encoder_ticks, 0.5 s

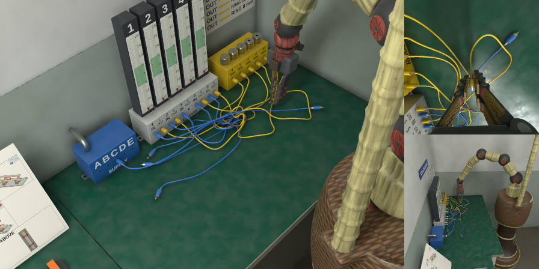R joints 4 42 30 77 11 34 -128, 648 -10 62, -4 11 -99, -91 -41 -1, 12. Torso joints 330. Base. Camera -396 584 1186, 64 -20 -74, -36 -93 -6
2092,2526,2394,2920,2178,2436,597,12,330,0,0,2048

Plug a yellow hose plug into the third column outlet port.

2038,2408,2368,2992,2159,2471,930,0,330,0,0,2048
